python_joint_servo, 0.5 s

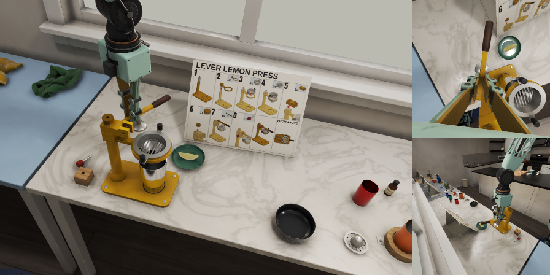R joints 39 39 118 0 23 -9, 552 -419 206, 0 -1 -100, -48 -88 0, 13. Torso joints 255. Base. Camera -138 -768 879, 70 11 -71, 23 -97 8
arm.servo_j([0.675, 0.679, 2.063, -0.007, 0.393, -0.164])
arm.gripper.move(0.013)
torso.move(0.255)
base.move(0.000, 0.000, 0.000)

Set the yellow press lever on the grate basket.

arm.servo_j([0.716, 0.511, 2.018, -0.006, 0.613, 0.020])
arm.gripper.move(0.000)
